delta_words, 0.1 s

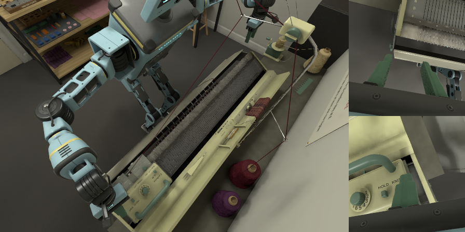R -178 760 24, 26 91 -32, -78 1 -63, 0. L 441 690 909, 1 100 -3, -67 -1 -75, 52. Base. Camera 1673, 1 87 49, 100 -1 0

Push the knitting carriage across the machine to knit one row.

R right 12 down 12 near 16 tipnear 2 ccw 1 tipleft 1 open 1 L right 0 B500500500
